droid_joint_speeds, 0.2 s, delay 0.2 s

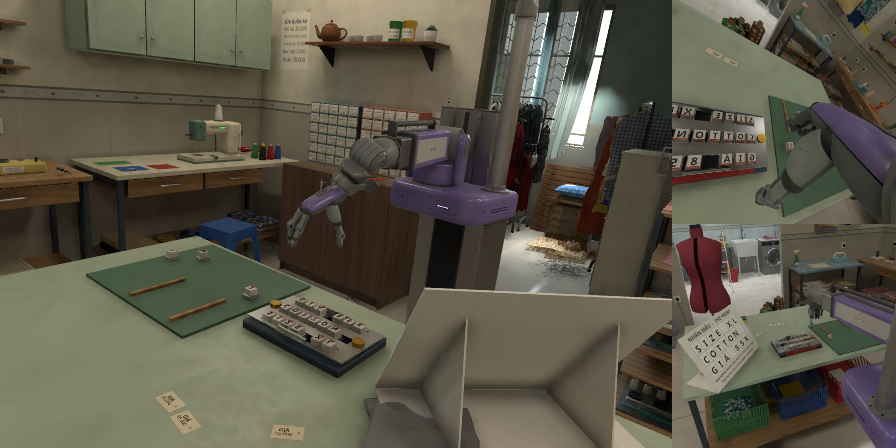R joints -16 90 52 -27 -64 50, 665 113 186, 0 0 -100, 89 -45 0, 93, tips 15 -10 122, 21 103 119, 4 105 123, -12 105 120, -28 100 99. Torso joints 668. Base. Camera 1354 858 518, -68 -68 -27, -72 69 8

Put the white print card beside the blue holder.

[-0.01, -0.01, 0.002, -0.01, 0.00, 0.01, 0.00, 0.000, 0.000, 0.000, 0.000, 0.000, 0.000, 0.000, 0.000, 0.000, 0.000, 0.000, 0.000, -0.002, 0.006, -0.008, 0.000, 0.198, 0.077, 0.20]
